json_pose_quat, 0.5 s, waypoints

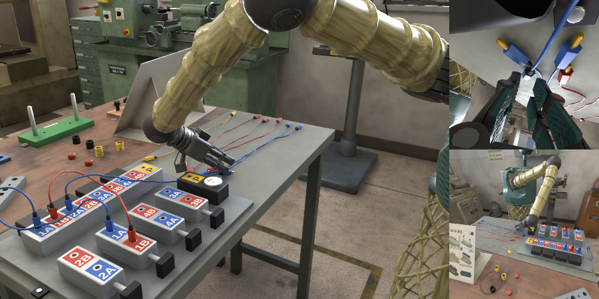R 413 -606 47, -76 15 -63, -18 -98 -1, 22. Camera 1036 171 548, -57 -71 -42, -77 63 -1
{"arm": {"position": [0.413, -0.606, 0.047], "rotation": [0.044, -0.900, 0.080, 0.427], "gripper": 0.022}}

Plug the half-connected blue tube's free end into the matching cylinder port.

{"arm": {"position": [0.414, -0.606, 0.038], "rotation": [0.044, -0.900, 0.080, 0.426], "gripper": 0.000}}
